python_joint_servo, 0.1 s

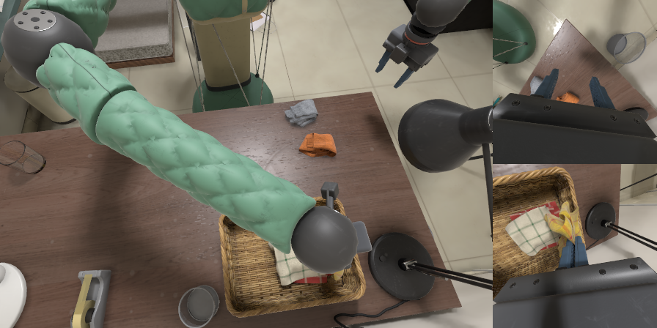R joints 97 16 -104 65 -62 62 -133, 980 73 197, 4 43 -90, 9 90 43, 4. L joints 116 74 -120 129 92 -81 -15, 579 384 182, 0 0 -100, 93 37 0, 60. Torso joints 583. Base. Camera 989 -123 740, -39 8 -92, 22 97 -1
right.servo_j([1.687, 0.280, -1.810, 1.128, -1.082, 1.085, -2.318])
right.gripper.move(0.004)
left.servo_j([2.032, 1.290, -2.100, 2.250, 1.606, -1.422, -0.264])
left.gripper.move(0.060)
torso.move(0.583)
base.move(0.000, 0.000, 0.000)

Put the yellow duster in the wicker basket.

right.servo_j([1.718, 0.215, -1.868, 1.076, -1.122, 1.168, -2.282])
right.gripper.move(0.000)
